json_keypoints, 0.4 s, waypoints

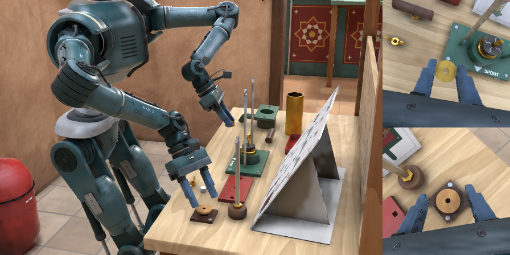R 439 -347 57, 49 -28 -82, -51 -86 -1, 58. L 410 81 107, 58 3 -82, 7 -100 2, 31. Base. Camera 743 -1390 681, -28 89 -37, 96 29 -3
{"right": {"points": [379.7, -313.4, 155.6, 458.7, -314.1, 57.3, 419.4, -380.9, 56.8]}, "left": {"points": [340.3, 78.2, 204.6, 411.4, 55.8, 107.2, 408.0, 106.8, 106.4]}, "base": [0.0, 0.0, 0.000]}

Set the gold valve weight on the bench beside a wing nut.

{"right": {"points": [379.3, -312.4, 154.9, 458.6, -313.6, 56.8, 419.2, -380.4, 56.4]}, "left": {"points": [337.4, 172.6, 152.4, 409.2, 168.4, 54.6, 401.2, 204.3, 54.1]}, "base": [-0.1, 0.1, 0.000]}
